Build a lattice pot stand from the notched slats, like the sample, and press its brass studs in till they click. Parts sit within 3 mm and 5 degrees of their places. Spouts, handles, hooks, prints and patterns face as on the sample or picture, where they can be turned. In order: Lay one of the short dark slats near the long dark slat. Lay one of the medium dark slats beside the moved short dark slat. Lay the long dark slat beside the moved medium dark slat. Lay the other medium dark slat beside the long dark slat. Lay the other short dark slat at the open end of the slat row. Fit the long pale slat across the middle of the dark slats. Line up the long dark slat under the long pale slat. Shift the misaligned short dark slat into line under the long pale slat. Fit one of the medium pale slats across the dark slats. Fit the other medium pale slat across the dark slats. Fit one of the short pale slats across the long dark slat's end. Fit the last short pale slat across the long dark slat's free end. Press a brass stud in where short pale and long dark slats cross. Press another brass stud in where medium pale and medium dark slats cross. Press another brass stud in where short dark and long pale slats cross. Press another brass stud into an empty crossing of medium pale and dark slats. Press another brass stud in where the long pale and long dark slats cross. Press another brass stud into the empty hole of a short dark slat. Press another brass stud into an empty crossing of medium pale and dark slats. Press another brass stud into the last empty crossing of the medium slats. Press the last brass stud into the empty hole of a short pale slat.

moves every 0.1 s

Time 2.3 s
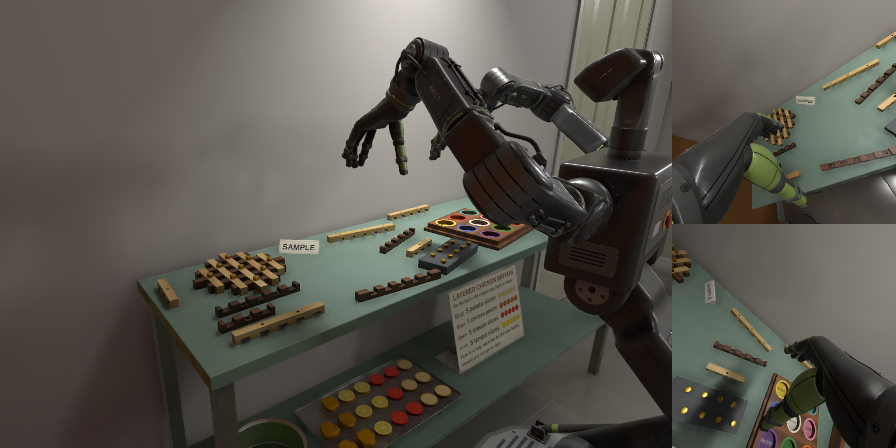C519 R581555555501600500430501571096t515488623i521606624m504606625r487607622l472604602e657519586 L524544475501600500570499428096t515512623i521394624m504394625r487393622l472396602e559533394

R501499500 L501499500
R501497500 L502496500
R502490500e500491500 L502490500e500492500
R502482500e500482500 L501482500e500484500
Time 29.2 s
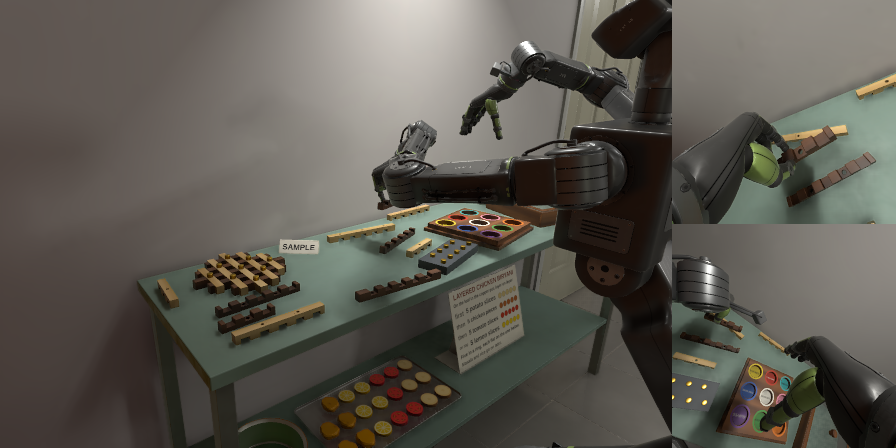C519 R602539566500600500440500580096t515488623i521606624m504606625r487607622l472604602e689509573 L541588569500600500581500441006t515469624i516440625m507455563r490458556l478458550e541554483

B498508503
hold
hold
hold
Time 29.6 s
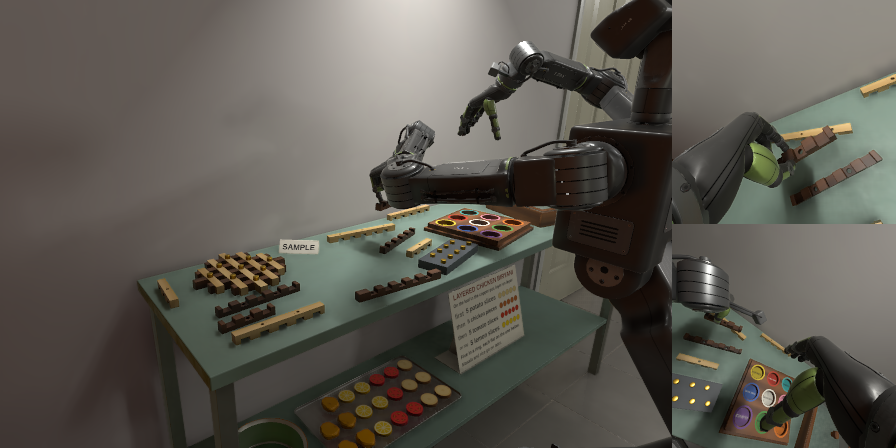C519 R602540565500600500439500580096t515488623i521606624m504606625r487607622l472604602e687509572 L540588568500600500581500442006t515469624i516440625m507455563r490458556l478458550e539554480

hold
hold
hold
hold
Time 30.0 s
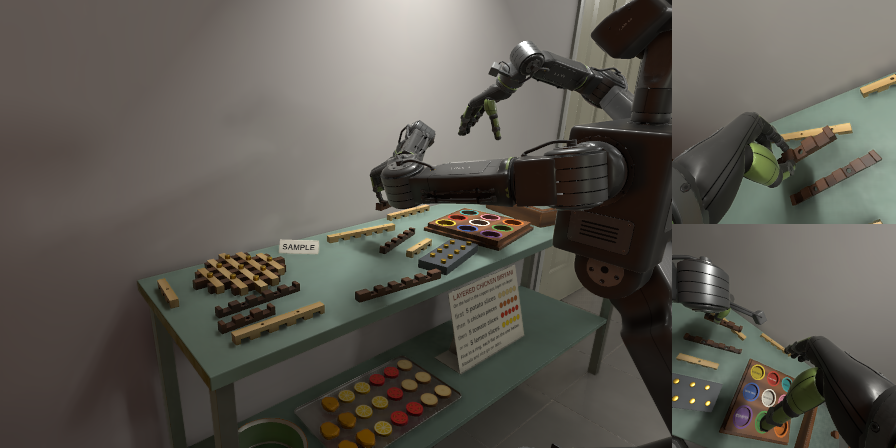C519 R602539565500600500439500580096t515488623i521606624m504606625r487607622l472604602e687509572 L540588568500600500581500442006t515469624i516440625m507455563r490458556l478458550e539554480

Lt502493499r500499500
hold
hold
L497499491500504500500
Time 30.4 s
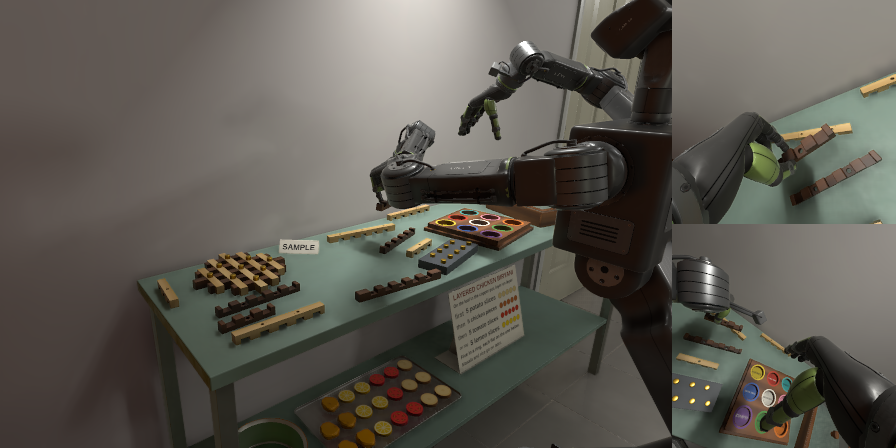C519 R602539565500600500439500580096t515488623i521606624m504606625r487607622l472604602e687509571 L540588568500600500581500441006t516469624i516440625m507455563r490457556l478458550e539554480

L493499483500509500500
L488499475501514500500
L486500470501517500500
L486501468500518499500
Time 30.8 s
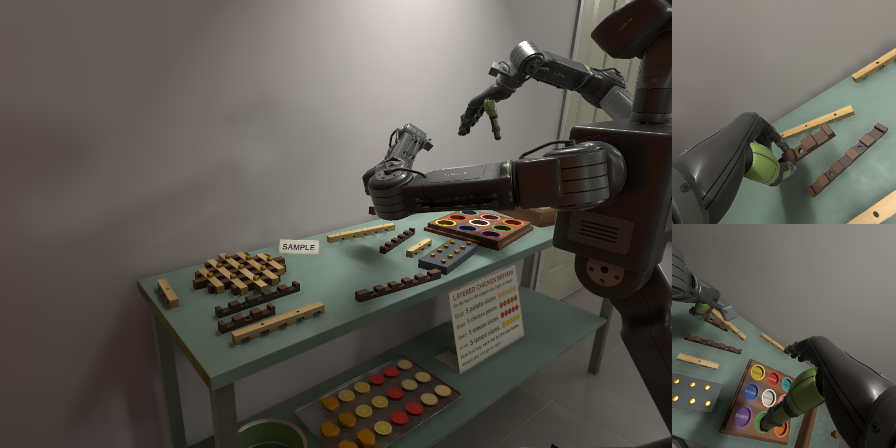C519 R602539565500600500439500580096t515488623i521606624m504606625r487607622l472604602e687509572 L535588557500600500566500425006t516469624i516440625m507455563r490457556l478458550e532556467

L486502469500518499500
L486502469500519500500
L486503469500519500500
L486503469500518499500
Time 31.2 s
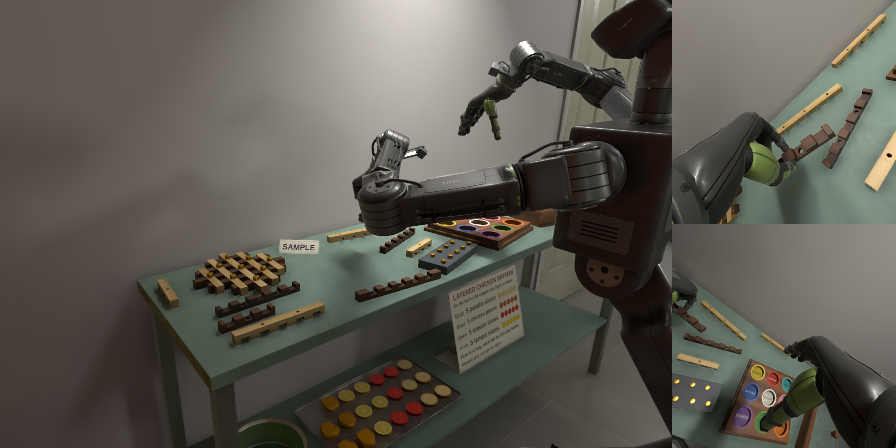C519 R602539565500600500439500580096t515488623i521606624m504606625r487607622l472604602e687509572 L528590544500600500542500409006t516469624i516440625m507455563r490457556l478458550e526557449

L486504469500518499500e493496461
L486506469500518499500
L486506469500518499500t500493498
L487508469500519500500
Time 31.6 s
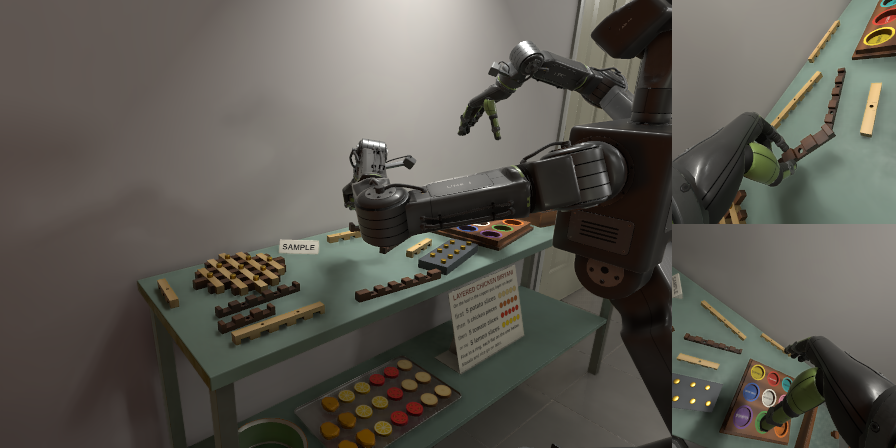C519 R601539565500600500439500580096t515488623i521606624m504606625r487607622l472604602e687509572 L522593530502600501516500401006t516469624i516440625m507455563r490457556l478458550e523556433

L487509470500519500500
L486511470500518499500
L486513470500518499500
L488517472500518500500
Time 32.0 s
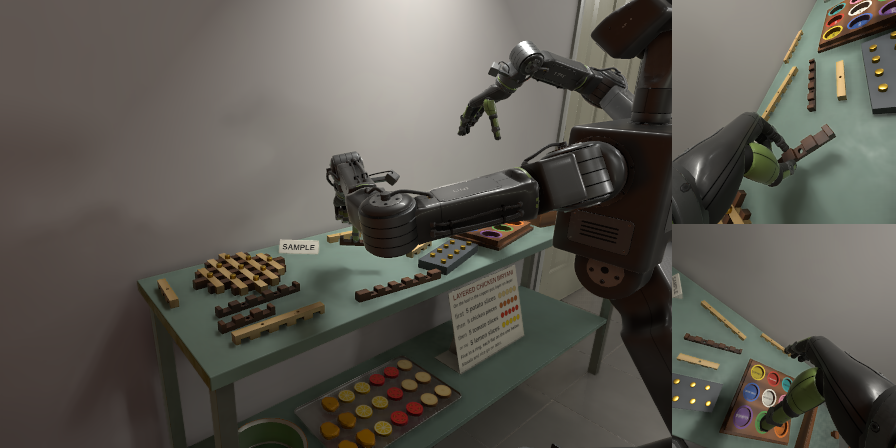C519 R601539565500600500439500580096t515488623i521606624m504606625r487607622l472604602e687509572 L515599517503600500489501401006t516469624i516440625m507455563r490457556l478458550e524556421

L490519475500516500500
L493520483499512500500
L496518490499508500500
L500511496
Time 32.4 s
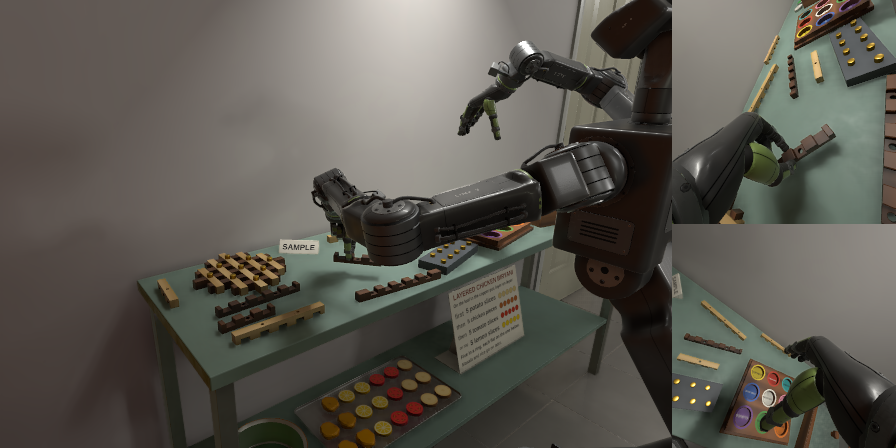C519 R601539565500600500439500580096t515488623i521606624m504606625r487607622l472604602e687509572 L512607511503600499473500404006t516469624i516440625m507455563r490457556l478458550e525558417

L501504498
hold
hold
hold
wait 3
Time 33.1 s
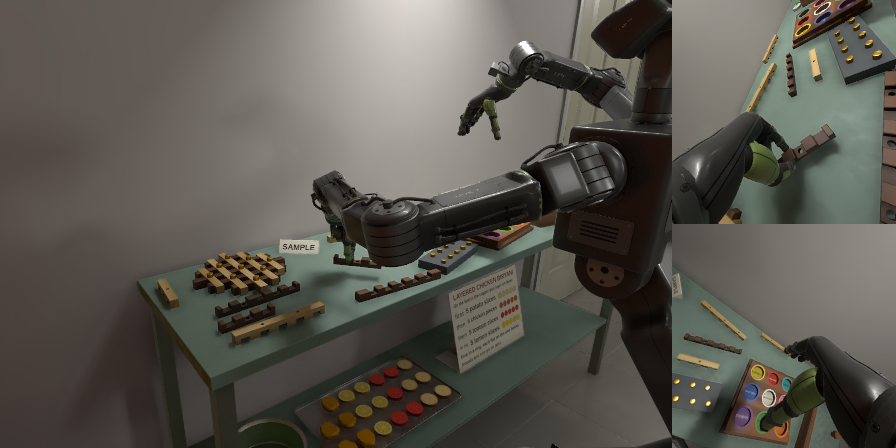C519 R601539565500600500439500580096t515488623i521606624m504606625r487607622l472604602e687509572 L512608511503600499473500404006t516469624i516440625m507455563r490457556l478458550e526559417

L502498501t499493498
hold
hold
hold
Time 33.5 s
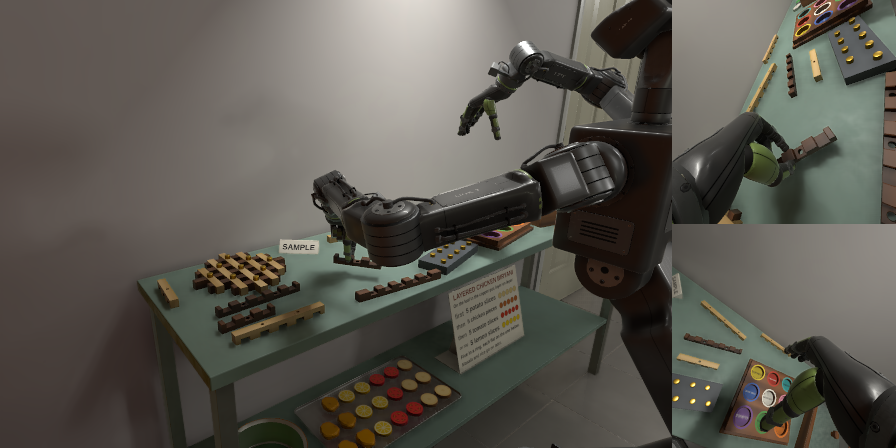C519 R601539565500600500439500580096t515488623i521606624m504606625r487607622l472604602e687509572 L512608511503600499473500404006t515469624i516440625m507455563r490457556l478458550e525559417

L502505500501499503500
L503511501501498504500
L503513500
L502512500501500501500
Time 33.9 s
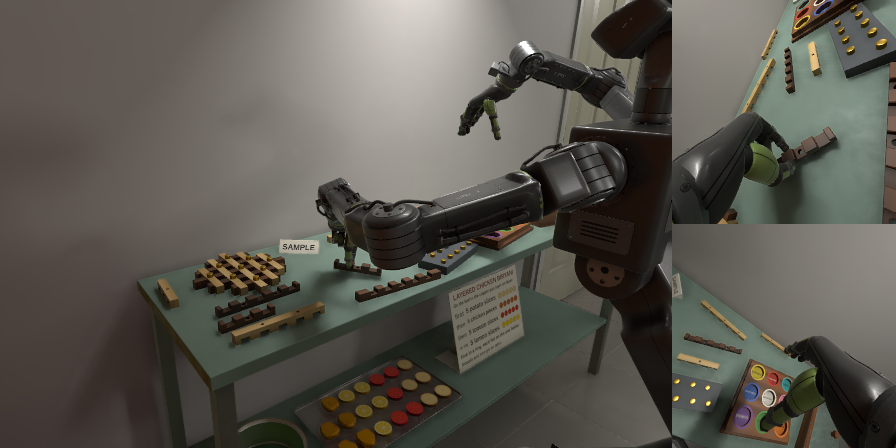C519 R601539565500600500439500580096t515488623i521606624m504606625r487607622l472604602e687509572 L513612511500600500475500403006t515469624i516440625m507455563r490457556l478458550e526560416

L501509500
L501505500
L501501500
hold
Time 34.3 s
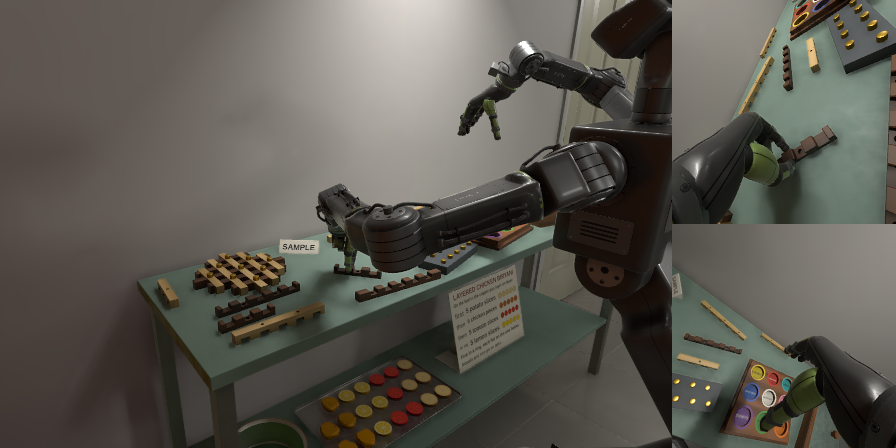C519 R601539565500600500439500580096t515488623i521606624m504606625r487607622l472604602e687509572 L513615511499600501475501403006t515469624i516440625m507455563r490457556l478458550e526561416

hold
hold
Lt501495499i501505499
Lt500498500i500502500
Lt500501500i500499500
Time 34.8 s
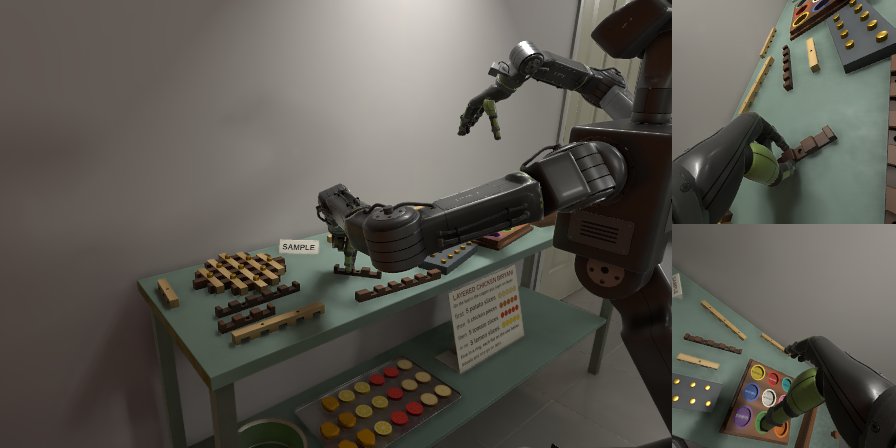C519 R601539565500600500439500580096t515488623i521606624m504606625r487607622l472604602e687509572 L513615511499600501475501403007t515469624i516439625m507455563r490457556l478458550e526561416

Lt500503500i500497500
Lt500503500
hold
Li499499500m500500503r500501502l500501501
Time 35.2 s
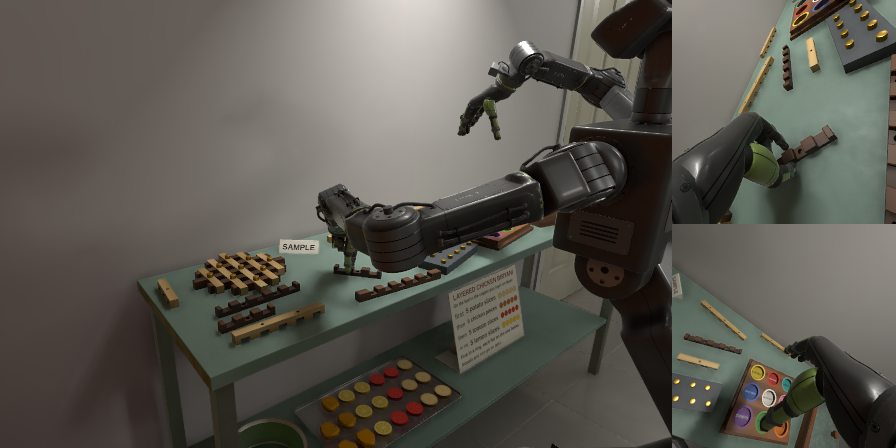C519 R601539565500600500439500580096t515488623i521606624m504606625r487607622l472604602e687509572 L512615511499600501475501403011t514472624i516436625m507455563r490457556l478458550e526561416

Li499498500m500501507r500502506l501502505
L502498500m500501504r500501504l500502504
L502494500i500499500m500501506r500503504l501501505
L501488500m499500505r500502504l501501504
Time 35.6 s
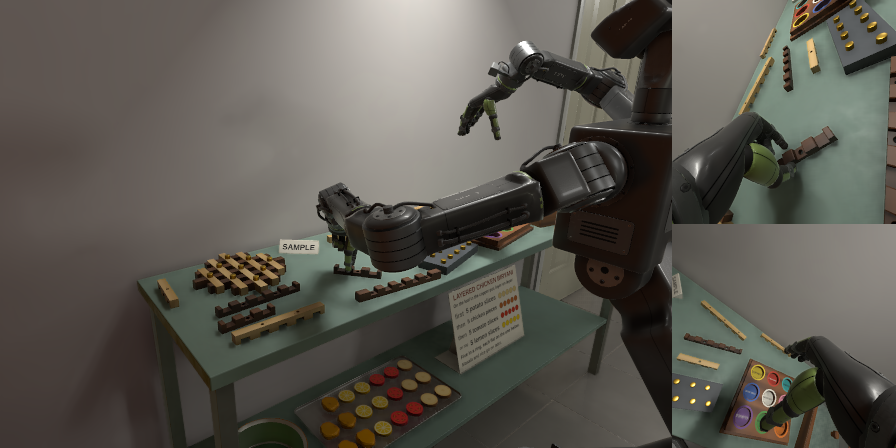C519 R601539565500600500439500580096t515488623i521606624m504606625r487607622l472604602e687509572 L513614511499600501475501403012t514472624i515434625m507457570r490460562l478461556e526561416

L501480500m499500505l501501504
L500474498499499500500t501503500i500497500l500500502
L492474492499495500500r500499501l500500501
L482477486500490500500r500499501
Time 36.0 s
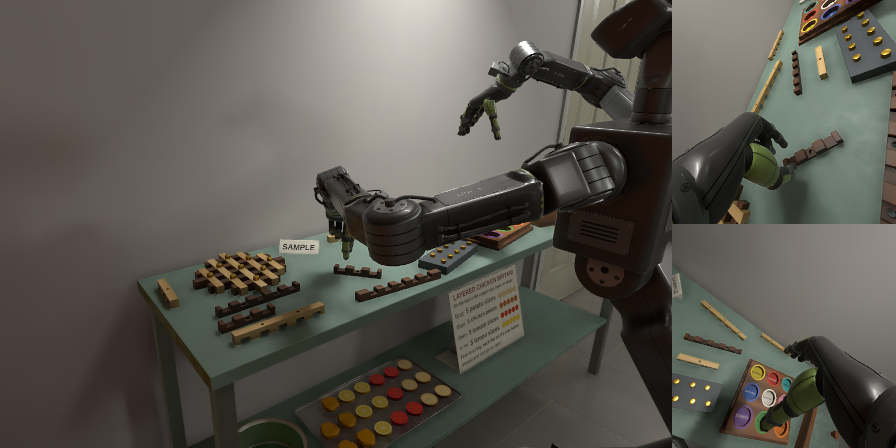C519 R601539565500600500439500580096t515488623i521606624m504606625r487607622l472604602e687509572 L510604509499600500480500402016t515475624i515431625m506456574r490460565l478461559e526557415

L473482479500486500500t500501500r500499501
L467486474500484500500e502486483
L464490472500483500500r500500501
L463493473501483500500
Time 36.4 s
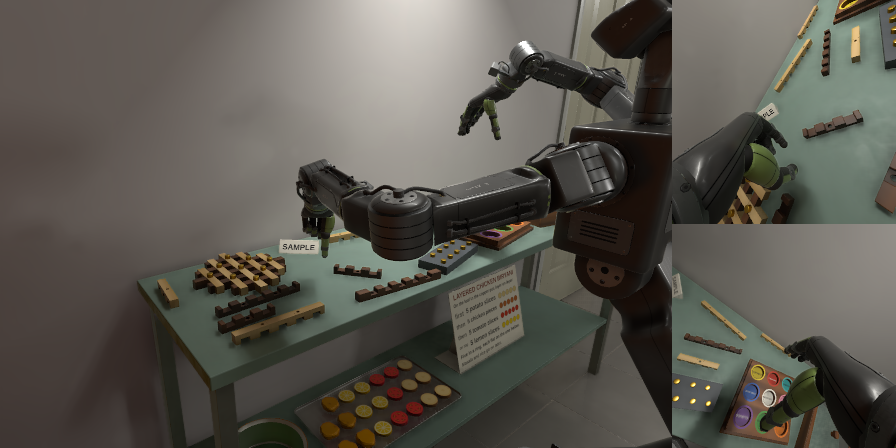C519 R601539565500600500439500580096t515488623i521606624m504606625r487607622l472604602e687509572 L494599498499600500504500400016t515475624i515431625m506456574r490460566l479461559e527552407

L464495473500483500500
L464497473500482500500
L464499473500482500500
L464500473500483500500
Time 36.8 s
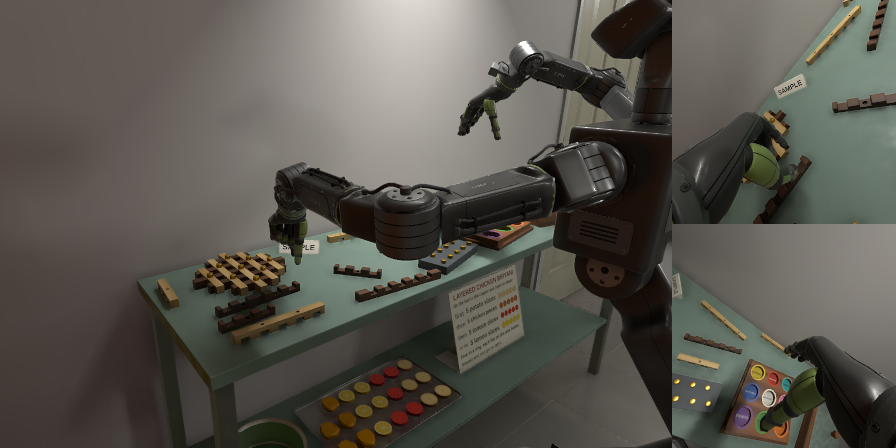C519 R601539565500600500439500580096t515488623i521606624m504606625r487607622l472604602e687509572 L478599487500600500531500405016t515475624i515431625m506456574r490460566l479461559e528550403

L464500472500483501500
L465502473500483501500
L467505475500484500500
L470507478500485500500
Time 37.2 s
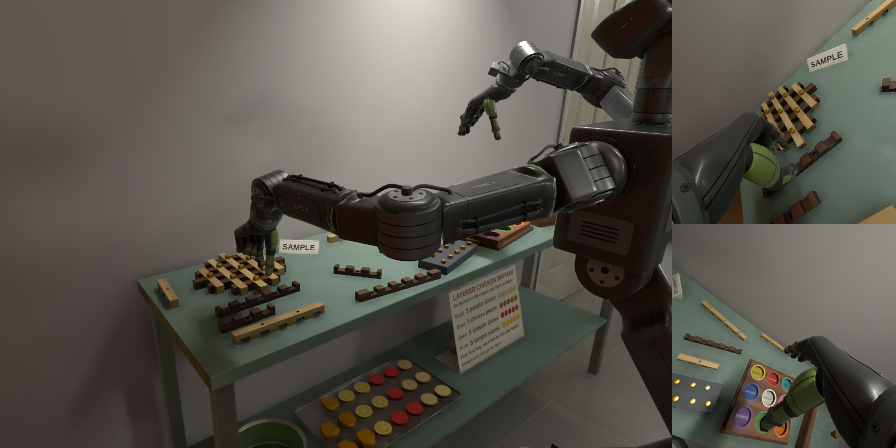C519 R601539565500600500439500580096t515488623i521606624m504606625r487607622l472604602e687509572 L462601475500600500553500415016t515475624i515431625m506456574r490460566l479461559e529550402

L478509483500489501500
L486510489499493501500
L494506494499496501500
L499501498
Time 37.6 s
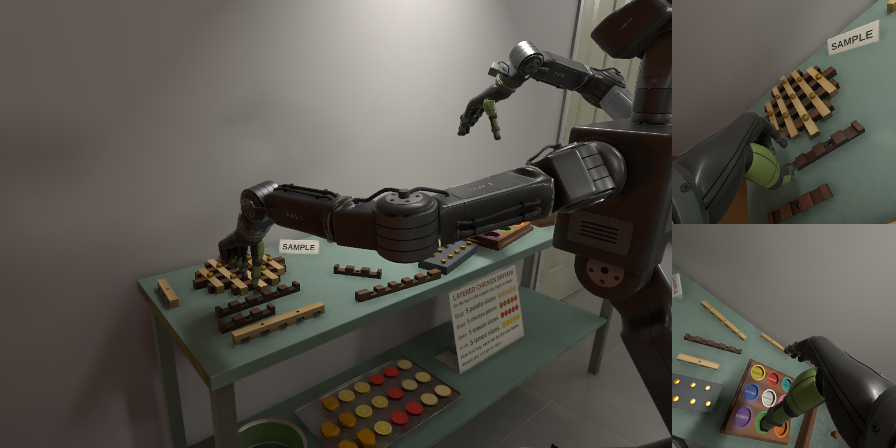C519 R601539565500600500439500580096t515488623i521606624m504606625r487607622l472604602e688509572 L456605471500600500561500421016t515475624i515431625m506456574r490460566l479461559e528551403

hold
L501498500500500500500
hold
hold
L503507502
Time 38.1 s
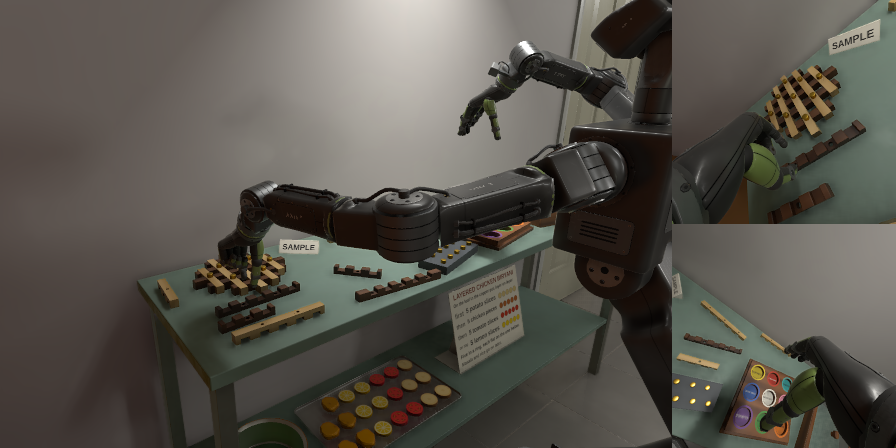C519 R601539565500600500439500580096t515488623i521606624m504606625r487607622l472604602e688509572 L456605471500600500561500421016t515475624i515431625m506456574r490460566l479461559e528551403

L503516503
L502520502
L501518500
L502513499
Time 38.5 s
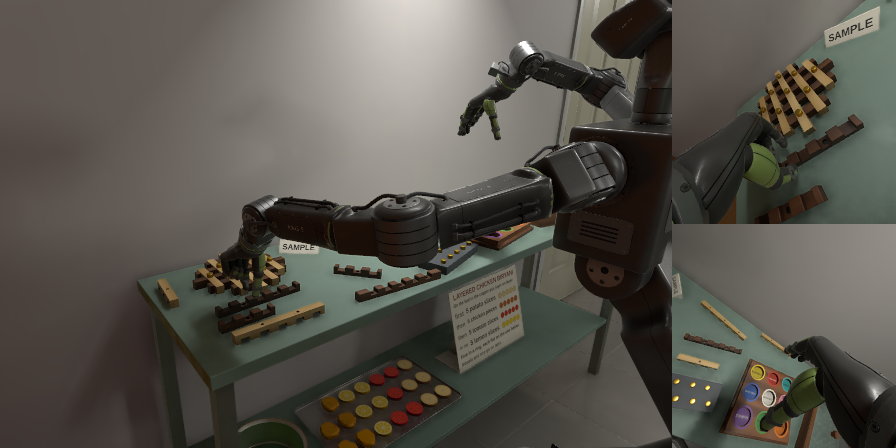C519 R601539565500600500439500580096t515488623i521606624m504606625r487607622l472604602e687509572 L456613472500600500561500421016t515475624i515431625m506456574r490460566l479461559e528554405

L502508499e499500502
L501503500
hold
hold
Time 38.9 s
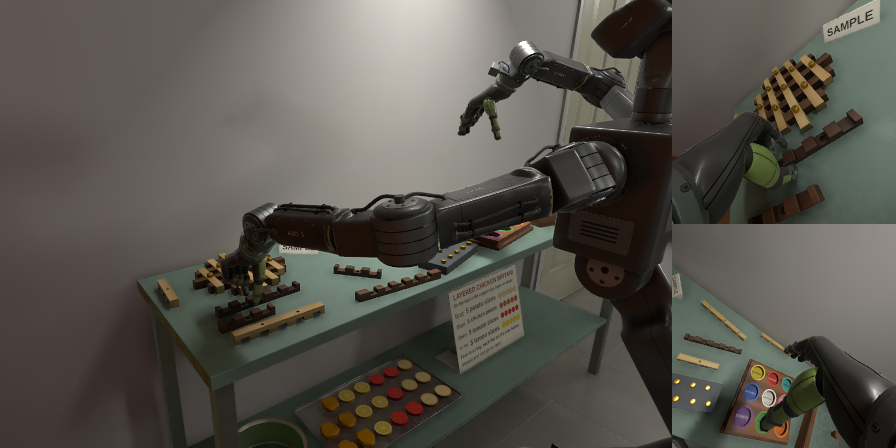C519 R601539565500600500439500580096t515488623i521606624m504606625r487607622l472604602e688509572 L456615472500600500561500421016t515475624i515431625m506456574r490460566l479461559e528554405

Lt500494500i500506500
Lt500497500i500504500
Lt500494499i500506499m500500499r500500499l500500499
Lt500496500i500505500m500500501r500499500l500500501
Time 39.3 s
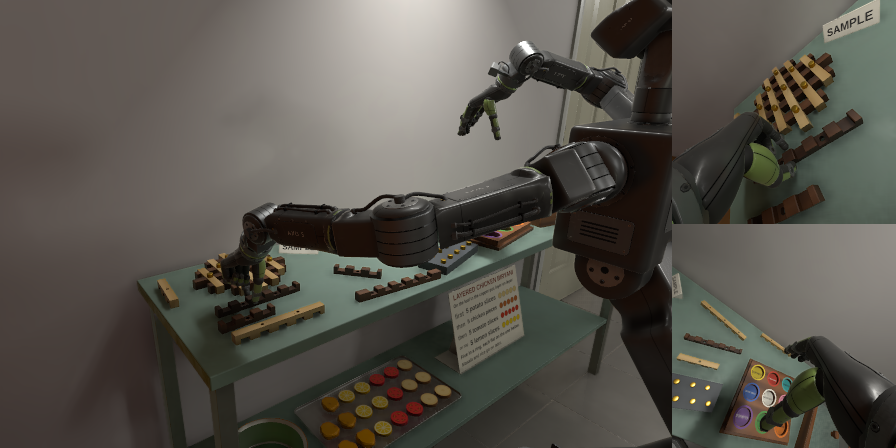C519 R601539565500600500439500580096t515488623i521606624m504606625r487607622l472604602e687509572 L456615472500600500561500421009t515470624i515436625m506457573r490460566l478461559e528554405

Lm500500501r500499500
Lt499500500i500504500
Lt500498499i500503499m500500499l501500499
Lt501493498i501507498m500500497r500500498l501499498
Lt501489497i501509497r500500497l501500497
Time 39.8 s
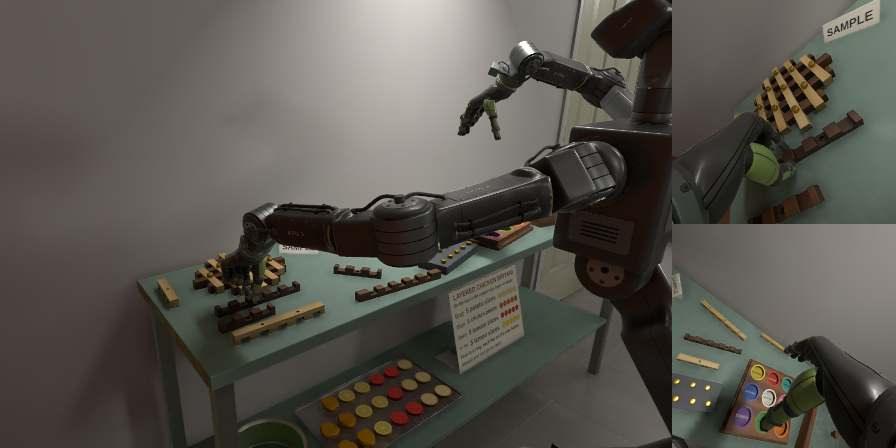C519 R601539565500600500439500580096t515488623i521606624m504606625r487607622l472604602e687509572 L456615472500600500561500421006t515469624i515439625m506456573r490459565l479461559e528554405

Lt501490497m500500497r500500497l501500497
Lt501489497i502510497m500500497r500500497
Lm500500497r500500497l500500498
Lm500500497r500500497l500500498
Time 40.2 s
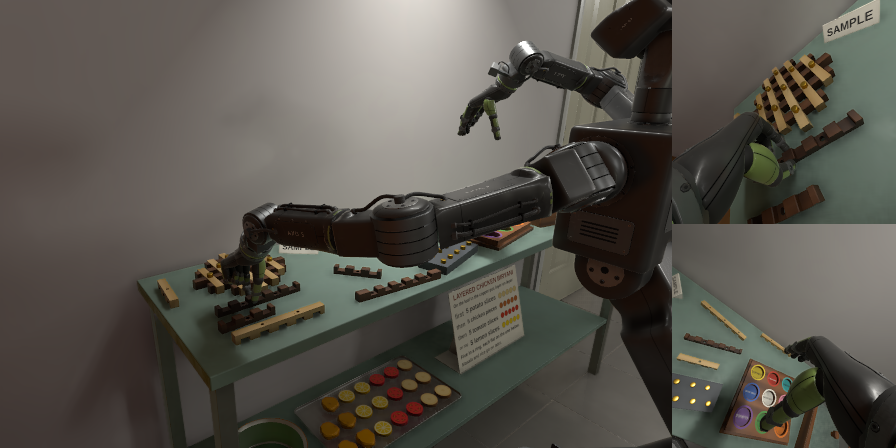C519 R601539565500600500439500580096t515488623i521606624m504606625r487607622l472604602e687509572 L456615472500600500561500421005t515468624i516439625m506456569r490459562l479461556e528554405

Lm500500497r500500497l500500498
L502495500
L502490500m500500497r500499497l500499498
L501482500
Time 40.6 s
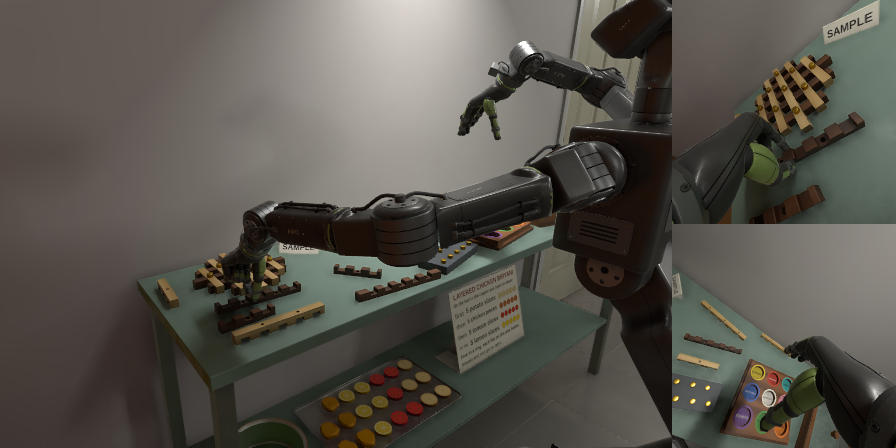C519 R601539565500600500439500580096t515488623i521606624m504606625r487607622l472604602e687509572 L456614472500600500561500421005t515468624i516439625m506456566r490459558l479460553e528553404

L503477501m500500497l500499498
L511475507501504500500m500499498r499499499l500499499
L522476516501509499500
L531480525500514499500
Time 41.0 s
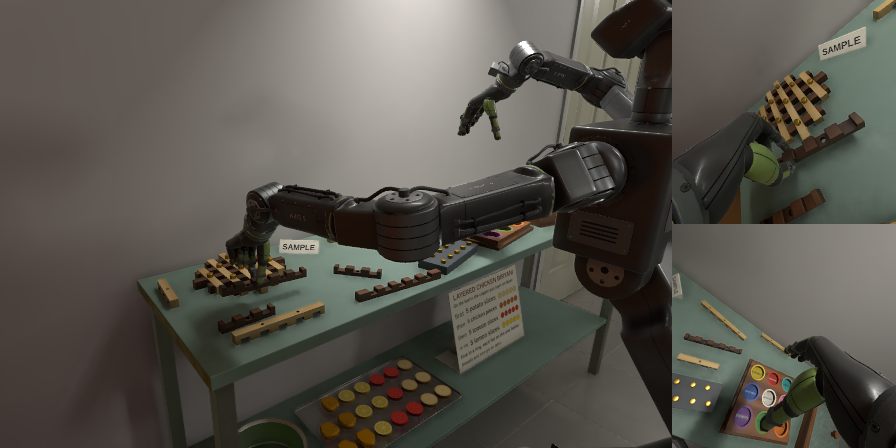C519 R601539565500600500439500580096t515488623i521606624m504606625r487607622l472604602e688509572 L461604475500600501556500417006t515468624i516439625m506455563r490458557l478459551e528550403

L537485531500517500500
L540491533500518499500
L541493534500518499500
L542495534501518499500
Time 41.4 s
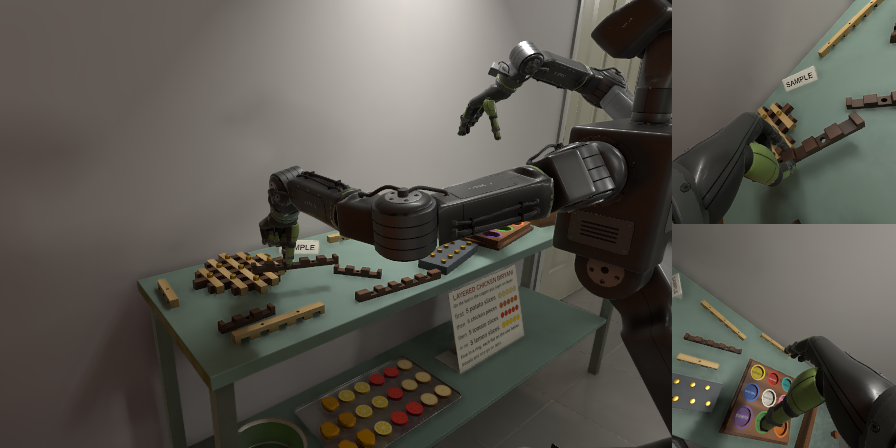C519 R601539565500600500439500580096t515488623i521606624m504606625r487607622l472604602e687509572 L477600489501600500532500405006t515468624i516439625m506455563r490458557l478459551e528551405

L541497534501518499500e496505514
L541499534500518499500e495505518
L541500534500518499500
L541503534500518499500
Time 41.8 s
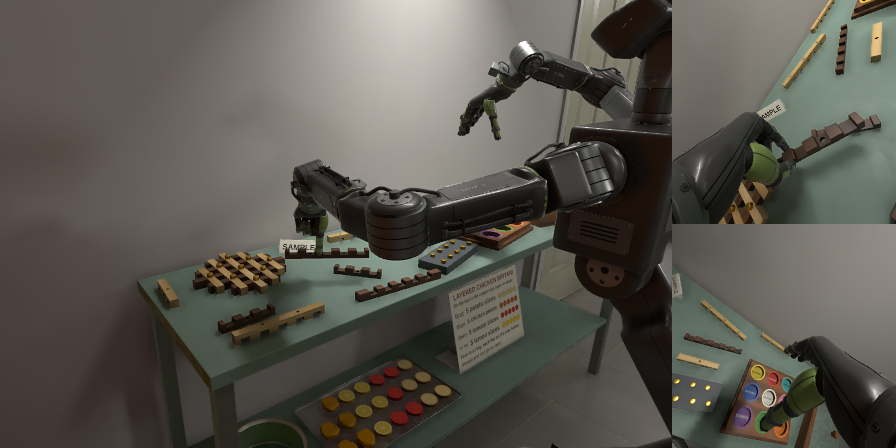C519 R601539565500600500439500580096t515488623i521606624m504606625r487607622l472604602e687509572 L495600504502600500506500400006t515468624i516439625m506455563r490458557l478459551e526554412

L540506533500517499500
L538508531500516499500
L534510527500515499500
L525512520500511499500
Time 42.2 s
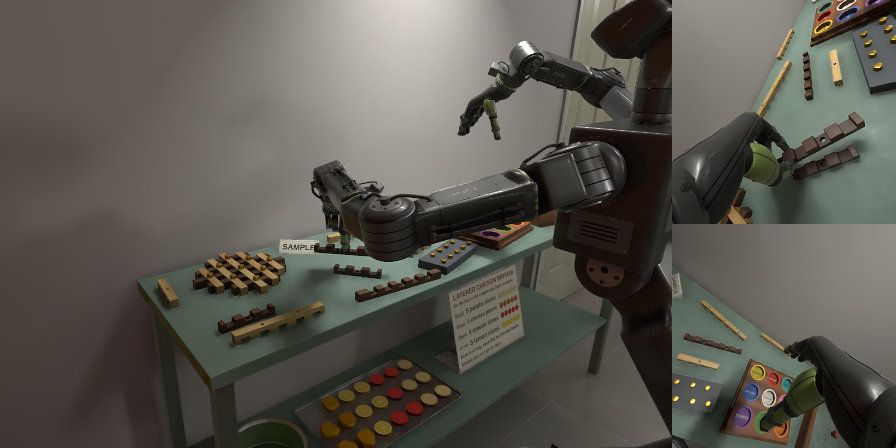C519 R601539565500600500439500580096t515488623i521606624m504606625r487607622l472604602e687509572 L510603516503600500483500401006t515468624i516439625m506455563r490458557l478459551e525559423

L516513512500507499500
L508508505t502490498r500499499l500499499
L503503501
hold
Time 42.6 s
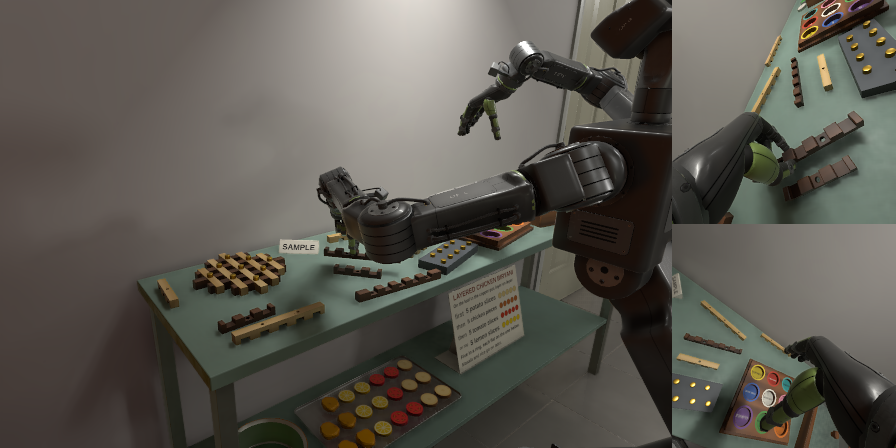C519 R601539565500600500439500580096t515488623i521606624m504606625r487607622l472604602e687509572 L515608521504600499475500403006t516468624i516439625m506455563r490457556l478458551e525561426

hold
L501498500
hold
L501499500500500501500
L501504500501501502500
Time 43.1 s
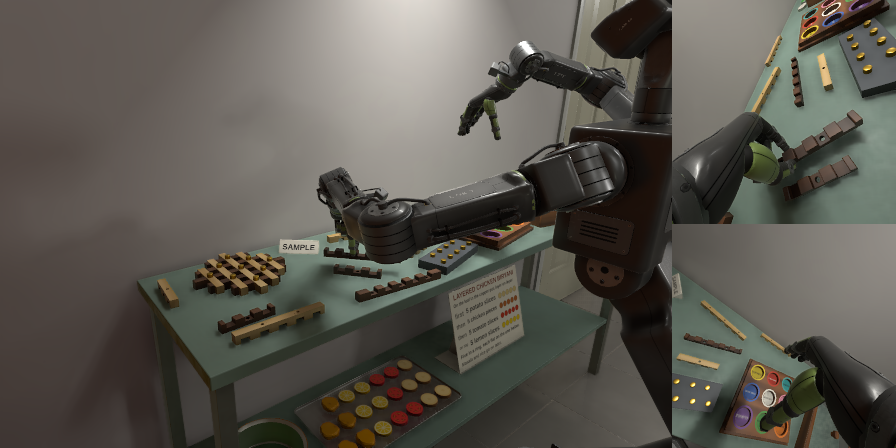C519 R601539565500600500439500580096t515488623i521606624m504606625r487607622l472604602e687509571 L515608521504600499475500403006t516468624i516439625m506455563r490457556l478458551e525561426

L501510500501501502500
L501512500
L501511500
L501508499
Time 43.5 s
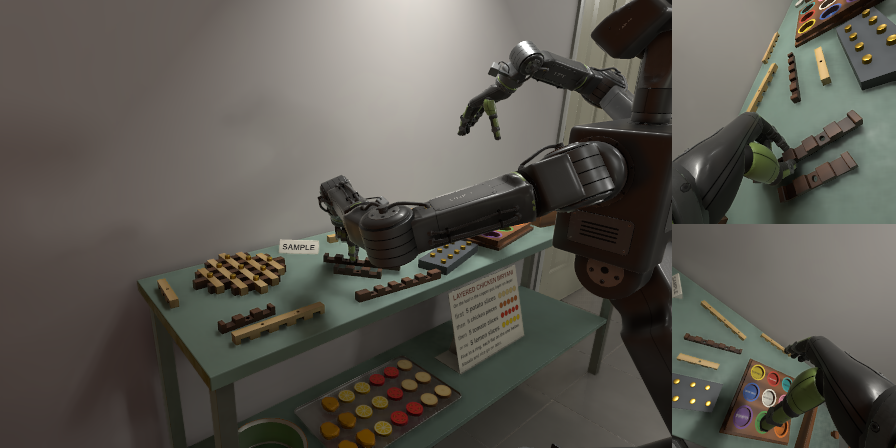C519 R601539565500600500439500580096t515488623i521606624m504606625r487607622l472604602e687509572 L515613521502600500474500403006t516468624i516439625m506455563r490457556l478458551e526563426

L501505500e500499501
L501502500
hold
hold
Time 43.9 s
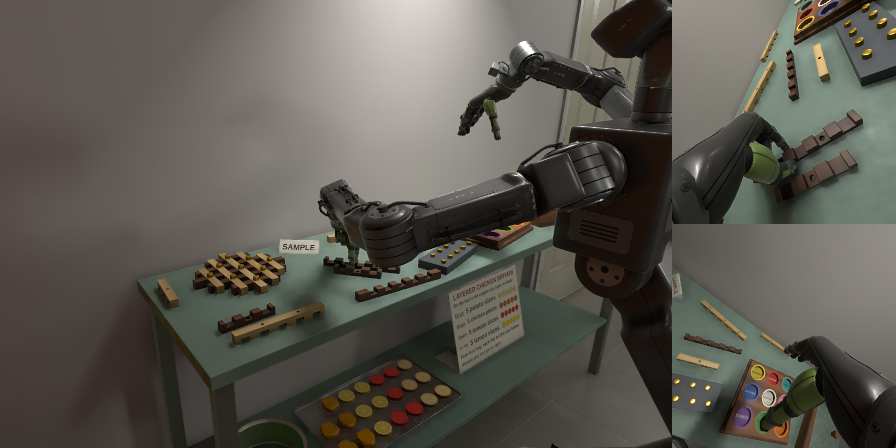C519 R601539565500600500439500580096t515488623i521606624m504606625r487607622l472604602e687509572 L515615521502600500474501403006t516468624i516439625m506455563r490457556l478458551e526563426

hold
L501498499500501500500t501492498i501507498
Lt500497499i500502499
L501498500t500501500i500499500
Lt500503500i500497500
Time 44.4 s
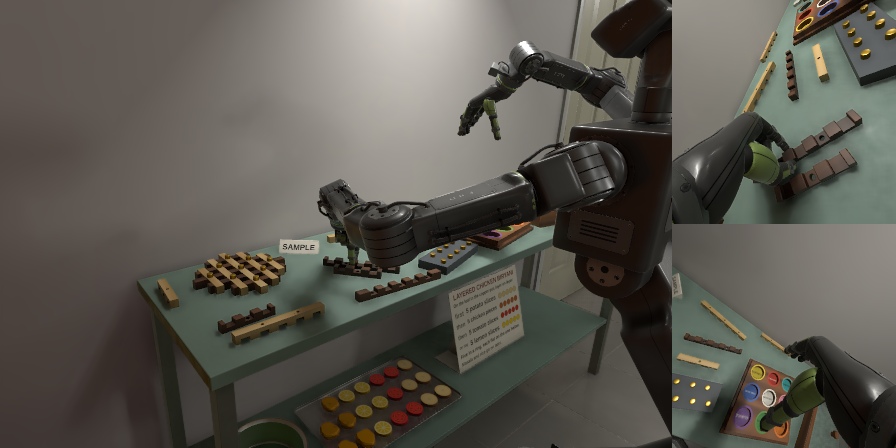C519 R601539565500600500439500580096t515488623i521606624m504606625r487607622l472604602e687509572 L515615521502600500473501404007t516469625i516438625m506455563r490457556l478458551e526563426

Lt500505500i500496500
hold
Lt500502500m500502503r500501504l501502503
Li499499500m500502507l500501503
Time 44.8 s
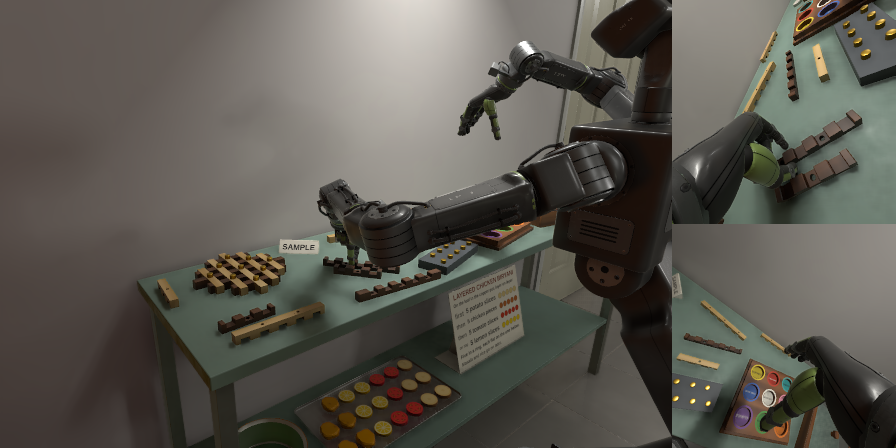C519 R601539565500600500439500580096t515488623i521606624m504606625r487607622l472604602e687509572 L515615521502600500473501404013t516473624i516434625m506456564r490458557l478459551e526563426

L501498500t499500500m500501507r500503504l501502506
L501494500r500501505l500501504
L502488499m500500502r500501505l500500503
L502480499m500500502r500500504l500500502
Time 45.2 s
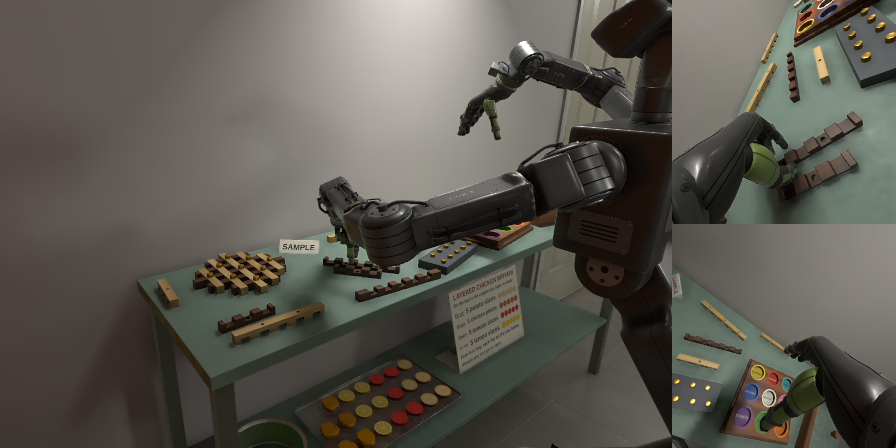C519 R601539565500600500439500580096t515488623i521606624m504606625r487607622l472604602e687509572 L515612521502600500473501404013t515473625i515433625m506457571r490460563l478460557e525562426

L502475498500499501500t500502500i500498500m500500502
L506478493500495501500m500500502l501500501
L511484486500489500500m500499502r500500501l501500501
L515489479500485500500
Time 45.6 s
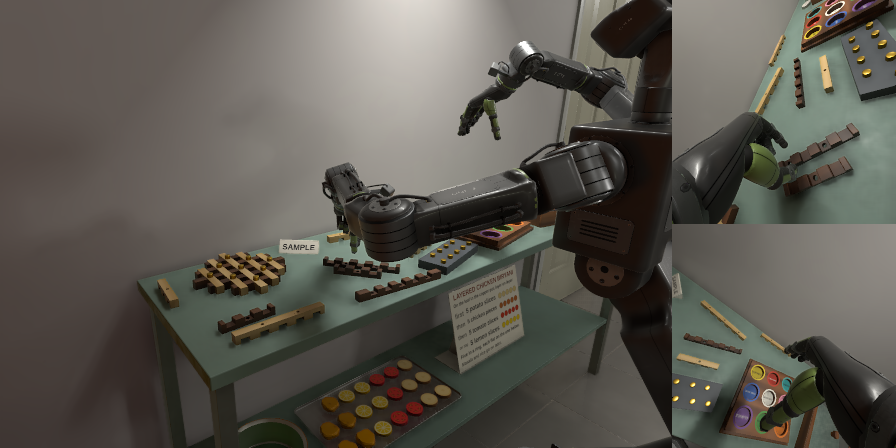C519 R601539565500600500439500580096t515488623i521606624m504606625r487607622l472604602e687509572 L517604518502600500481500402016t515475625i515431626m506457573r490460566l479460559e525558421

L517492475500483501500
L518495475500483501500
L518497475500483500500
L517498475500482500500
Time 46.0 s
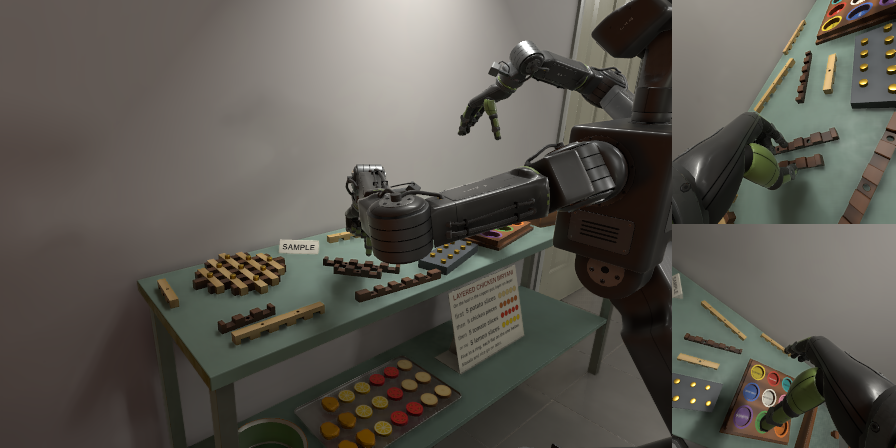C519 R601539565500600500439500580096t515488623i521606624m504606625r487607622l472604602e687509572 L524602507500600501506501400016t515475625i515431626m506456574r490460566l479460559e527553407

L517499475500482500500
L518499476500483500500
L518500476500483500500
L517502476499483500500
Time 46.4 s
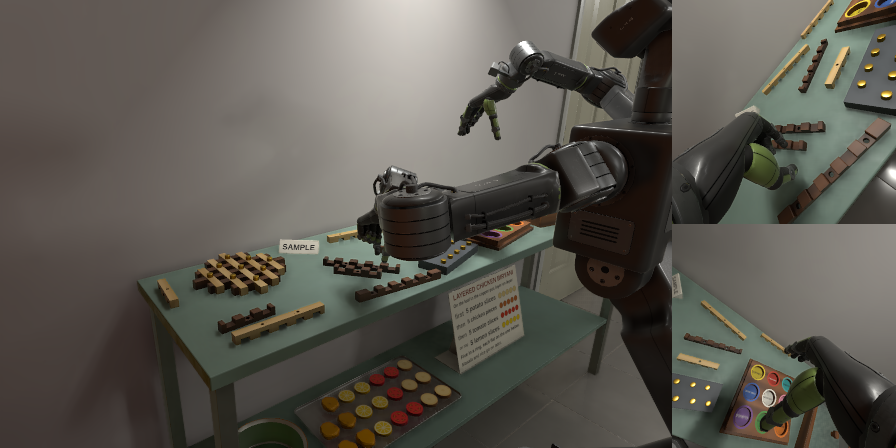C519 R601539565500600500439500580096t515488623i521606624m504606625r487607622l472604602e687509572 L530602498500600501529501404016t515475625i515431626m506456574r490460566l479460559e531548397

L515503479499485500500
L512505484500488500500
L508505489500491500500
L505503494
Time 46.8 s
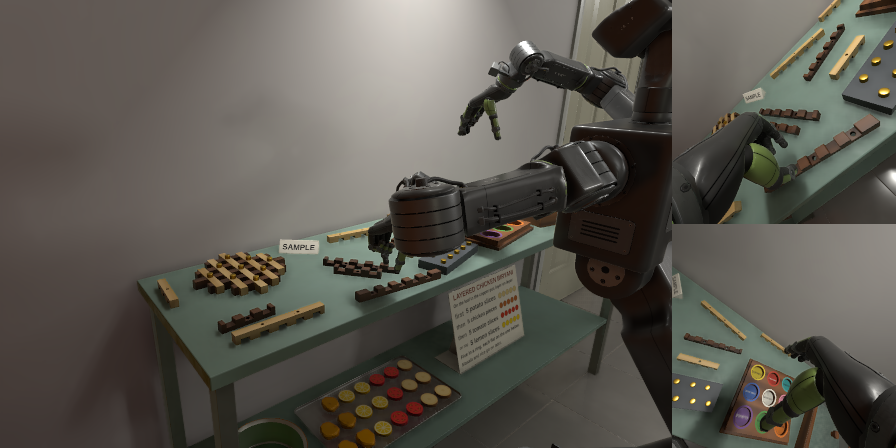C519 R601539565500600500439500580096t515488623i521606624m504606625r487607622l472604602e687509572 L536604489500600500549501413016t515475625i515431626m506456574r490460566l479460559e533545392

hold
hold
hold
L503507500500499500500
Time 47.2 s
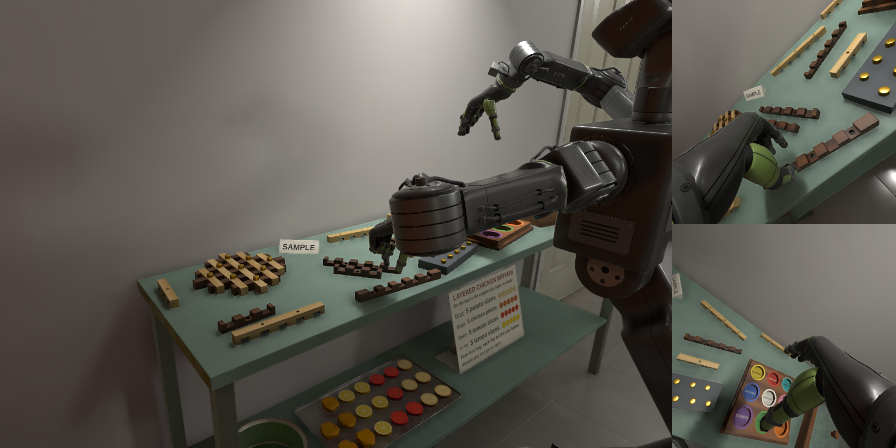C519 R601539565500600500439500580096t515488623i521606624m504606625r487607622l472604602e687509572 L536605488500600500550500413016t515475625i515431626m506456574r490460566l479460559e533545392

L505515501
L505518501
L502517500
L501514500
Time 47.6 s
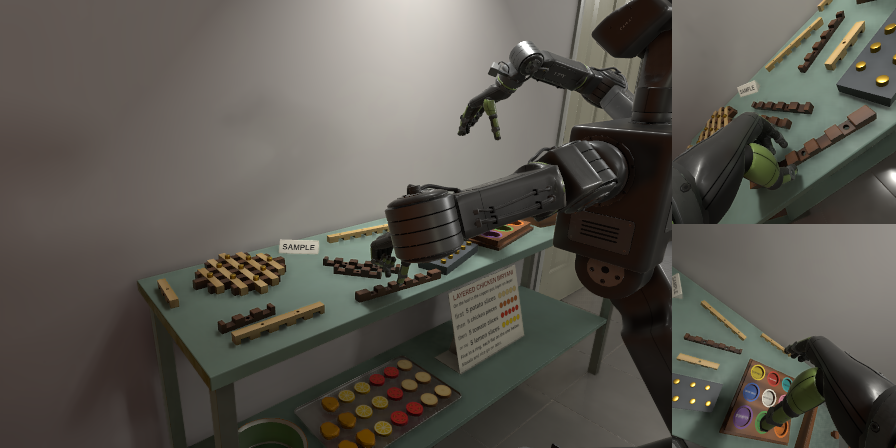C519 R601539565500600500439500580096t515488623i521606624m504606625r487607622l472604602e687509572 L538613489500600500551500414016t515475625i515431626m506456574r490460566l479460559e532548394

L501509499
L501504500
hold
hold
Lt500493500i500506500
